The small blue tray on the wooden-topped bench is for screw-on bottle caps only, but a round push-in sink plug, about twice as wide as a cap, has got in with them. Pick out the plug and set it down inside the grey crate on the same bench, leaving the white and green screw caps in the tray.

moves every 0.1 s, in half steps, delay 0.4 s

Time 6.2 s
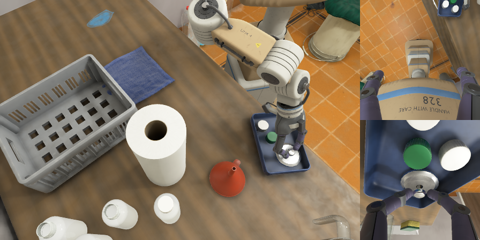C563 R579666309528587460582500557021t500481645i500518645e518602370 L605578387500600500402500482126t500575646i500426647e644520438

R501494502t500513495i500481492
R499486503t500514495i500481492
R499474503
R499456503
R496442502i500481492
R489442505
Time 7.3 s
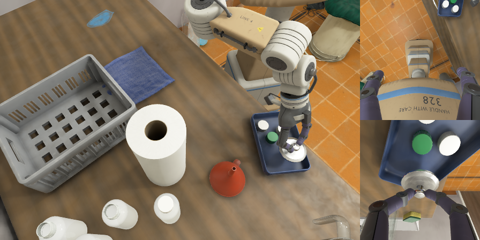C563 R576652309528587460582500557017t500483645i500516645e515595369 L605578387500600500402500482126t500575646i500426647e644520438

hold
hold
R489492510500498500500e486490503
R472488516501496502500e468478507
R449482523503492501500e449472514 Le498502496
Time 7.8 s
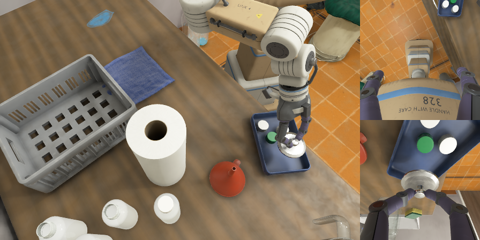C563 R574649310528587460582500557017t500483645i500516645e513591369 L605578387500600500402500482126t500575646i500426647e644520438

R430478530503488501500e437476522
R417474536503488501500e424484535
R410474539503488501500e420476541
R404472540503490501500
R402472541
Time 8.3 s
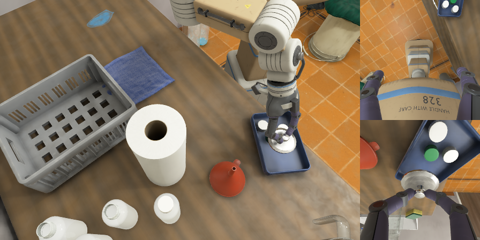C563 R564646314529588463579500561017t500483645i500516645e502586373 L605578387500600500402500482126t500575646i500426647e644520438

R405472538
R403472534e439478561
R403474534498504501500
R401472535497508499500
R404474536497510499500
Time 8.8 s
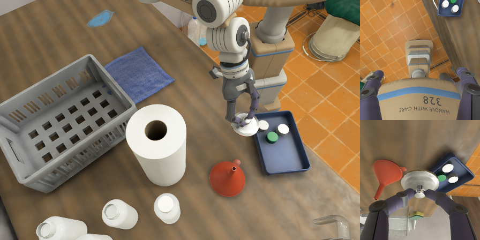C563 R540640323531589466575499566017t500483645i500516645e484582384 L605578387500600500402500482126t500575646i500426647e644520438

R402472537496512497500
R404472536493516495500
R407474532491518495500
R402472528491522495500
R403474520490526494500
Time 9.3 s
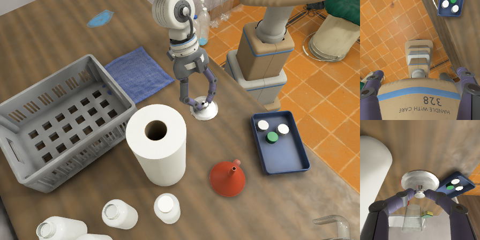C563 R512633332530587462579500561017t500483645i500516645e468579403 L605578387500600500402500482126t500575646i500426647e644520438

R399476512489528496500
R400480504490530498500
R399484498493532499500
R397490494495534498500
R399498494496536497500
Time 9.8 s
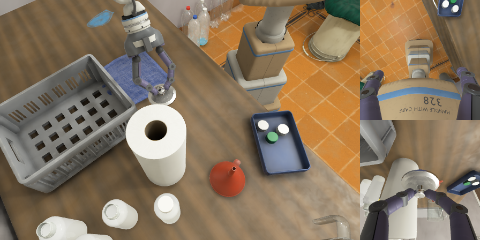C563 R481626338525581447591499542017t500483645i500516645e459581426 L605578387500600500402500482126t500575646i500426647e644520438

R401508493501536497500
R403522492505536497500
R410536488508534498500
R415552486509534500500
R424562481510530502500
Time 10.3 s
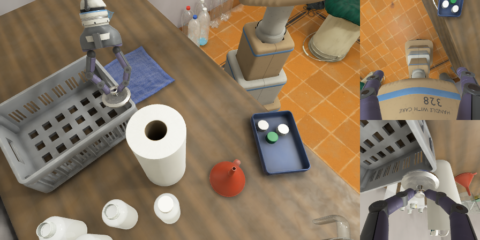C563 R455625336511578439599498514017t500483645i500516645e458581430 L605578387500600500402500482126t500575646i500426647e644520438

R438564479510522506500
R453562476507514510500
R464564477505510511500
R475564481506506508500e537518426
R488564488508508503500
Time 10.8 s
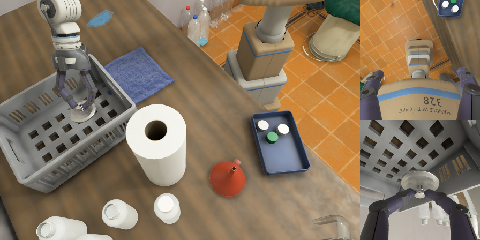C563 R430639331495583445599496485017t500483645i500516645e461581418 L605578387500600500402500482126t500575646i500426647e644520438

R499554494507514496500
R506540499505512496500
R507522501501508497500
R506516508
R506514508
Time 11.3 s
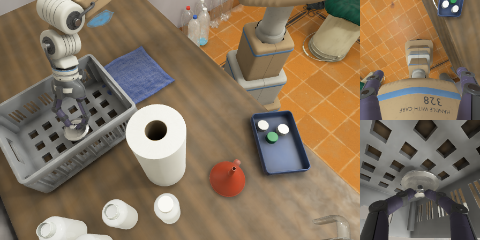C563 R421657326487586451597501476017t500483645i500516645e470586400 L605578387500600500402500482126t500575646i500426647e644520438

R508506507
R507500505
R507498505
hold
Rt500510496i500486495
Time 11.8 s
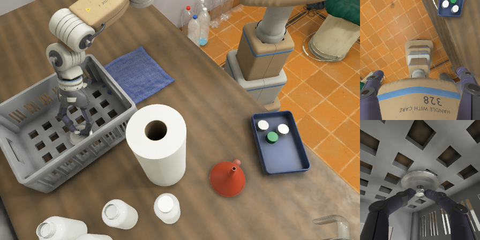C563 R421665326486587453596500471017t500483645i500516645e476592392 L605578387500600500402500482126t500575646i500426647e644520438

Rt500504499i500495499
Rt500499500i500501500
Rt500497500i500503500
Rt500495500i500504500
Rt500493500i500507500
Ri500506501
hold
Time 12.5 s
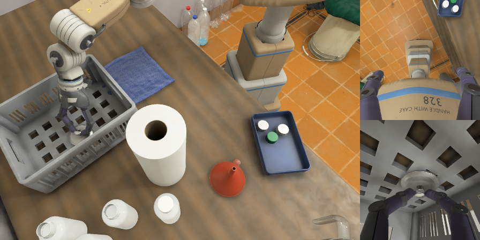C563 R421665326486587453596500471020t500481645i500518645e476592392 L605578387500600500402500482126t500575646i500426647e644520438

R506492508i500502501
R505482506
R507470505
R508452507t500500501
R512442512
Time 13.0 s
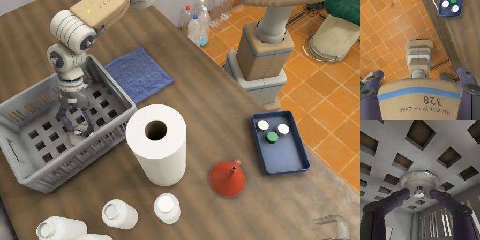C563 R421665326486587453596500471034t500474645i500525646e476592392 L605578387500600500402500482126t500575646i500426647e644520438

R519448515497494499500
R522452518495490503500
R519452520493488504500
R520454517492488502500
R532450516493488499500
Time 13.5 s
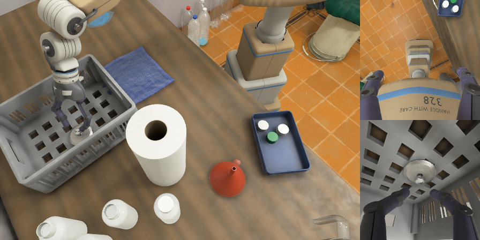C563 R423654326487587452596499473035t500474646i500525647e471585397 L605578387500600500402500482126t500575646i500426647e644520438

R548438521493486495500
R554436525492484493500
R555444522491482495500
R546458517494484496500
R535472512496488497500
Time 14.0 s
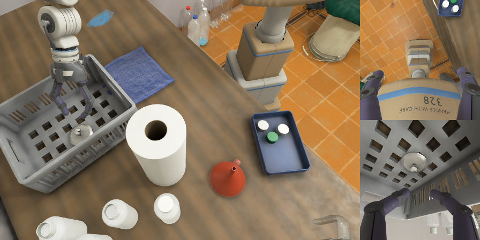C563 R428642330490584446598500482035t500474646i500525647e463583413 L605578387500600500402500482126t500575646i500426647e644520438

R521484506497494499500
hold
hold
R504496505
hold
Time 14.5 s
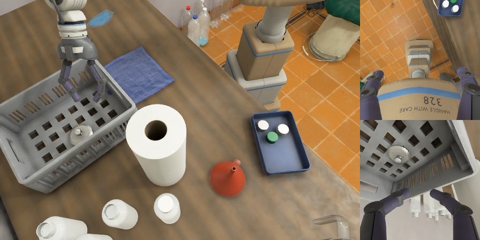C563 R439631334500581441600496494035t500474646i500525647e459581424 L605578387500600500402500482126t500575646i500426647e644520438

hold
hold
hold
hold
hold
hold
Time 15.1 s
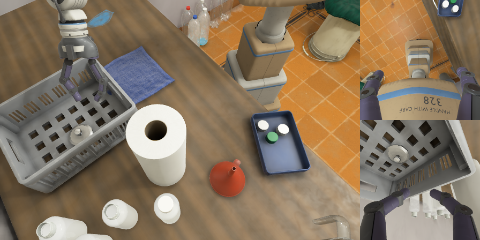C563 R439631334500581441600496495035t500474646i500525647e459581425 L605578387500600500402500482126t500575646i500426647e644520438

hold
hold
hold
hold
hold
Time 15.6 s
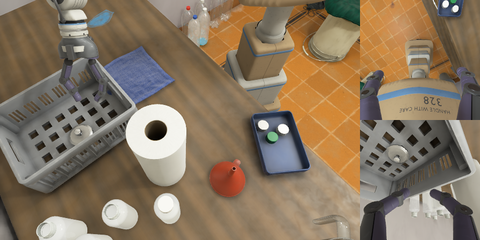C563 R439631334500581441600496495035t500474646i500525647e459581425 L605578387500600500402500482126t500575646i500426647e644520438

done
